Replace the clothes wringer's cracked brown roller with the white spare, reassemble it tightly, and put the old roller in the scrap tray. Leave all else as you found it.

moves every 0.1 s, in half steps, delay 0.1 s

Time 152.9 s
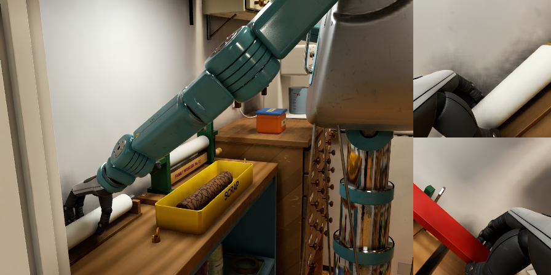C512 R539531611500600500409500541029t516525625i522568625m504569625e633492610 L434590454483598508590519461036t516480624i521429625m504428625e514504412

Li499521494
L500498500
Lt502470491m500510497
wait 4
L501498497
hold
hold
L500498500
hold
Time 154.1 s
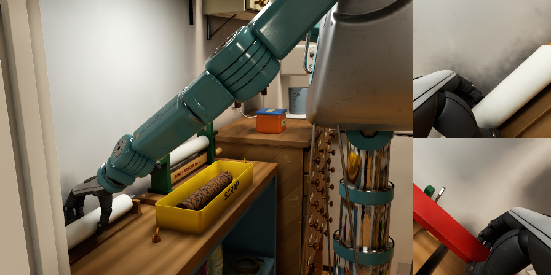C512 R539531611500600500409500541029t516525625i522568625m504569625e633492610 L434590454483598508590519461035t515480624i521430625m504429625e514504412

L500490500
L500480500
L498456501
L500428500e494458449
L518412498
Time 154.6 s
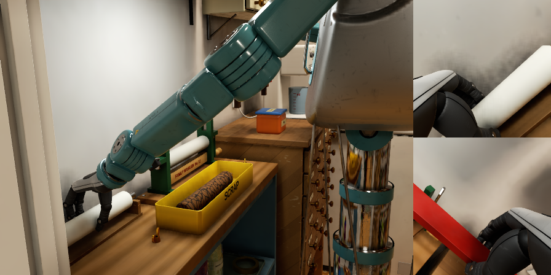C512 R539531611500600500409500541029t516525625i522568625m504569625e633492610 L434586454483598507590519461035t515480624i521430625m504429625e514502409

L545408493
L572416490
L583424490
L587436502500502500500
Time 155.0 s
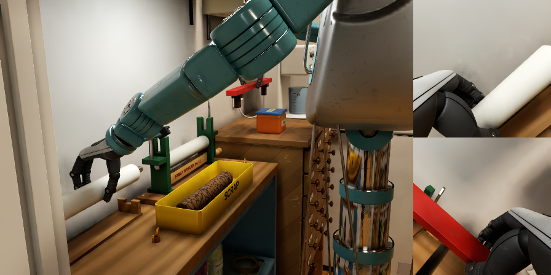C512 R539531611500600500409500541029t516525625i522568625m504569625e633492610 L442568452482598507590519461035t515480624i521430625m504429625e518493393

L586440523
L577450550
L561464577e492514514
L549474595e481536538
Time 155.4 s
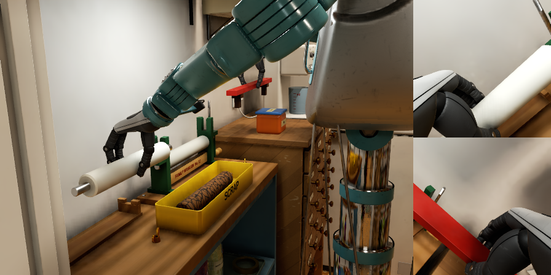C512 R539531611500600500409500541029t516525625i522568625m504569625e633492610 L460556456482598507590519461035t515480624i521430625m504429625e524488383

L543478601e481548552
L543478601e482552561
L543478601e483550570
L543480601e483548577
